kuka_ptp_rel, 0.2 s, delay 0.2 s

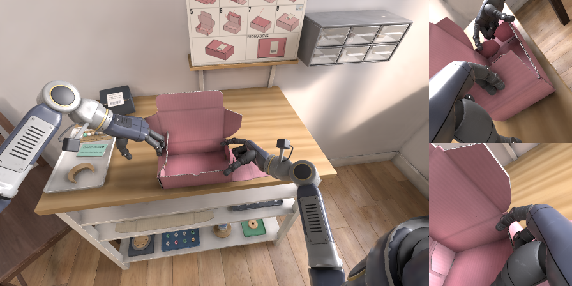R joints 73 10 -57 99 69 -59 21, 514 -155 835, 23 93 -30, 96 -26 -7, 78, tips 20 -27 116, 26 91 125, 5 40 64, -10 38 58, -22 37 54. L joints 31 71 -62 70 95 -84 -62, 540 83 884, 8 -8 -99, 8 99 -7, 71, tips 15 -4 124, 23 -89 125, 6 -90 125, -10 -40 66, -21 -39 59. Torso joints 472. Base. Head -14 46. Camera 108 -19 1335, 67 -17 -72, -24 -97 0

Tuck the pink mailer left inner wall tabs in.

R: GRIP(63.1)
L: PTP_REL {A1 -0.81, A2 -0.40, A3 -0.21, A4 -0.03, A5 -0.55, A6 0.72, A7 0.40}
L: GRIP(56.6)
L: SET_thumb({thumb_x 0.0, thumb_y -3.4, thumb_z 0.0})
L: SET_index({index_x 0.0, index_y 2.4, index_z 0.1})
L: SET_middle({middle_x 0.3, middle_y 0.7, middle_z -0.1})
